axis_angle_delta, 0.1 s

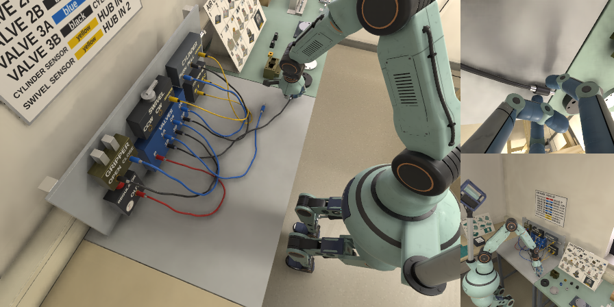R 328 -334 19, -7 -32 -94, -19 -93 33, 31, tips 0 29 102, 18 11 147, -18 10 147. Base. Camera 312 435 787, 17 -49 -86, -94 -34 1

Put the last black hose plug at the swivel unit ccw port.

position: 0.0 0.0 -0.4; rotation: -0.14 -0.77 0.63 0.1; gripper: 3.1; thumb: 0.0 0.0 0.0; index: 0.0 0.0 0.0; middle: 0.0 0.0 0.0
base: 0.0 0.0 0.0
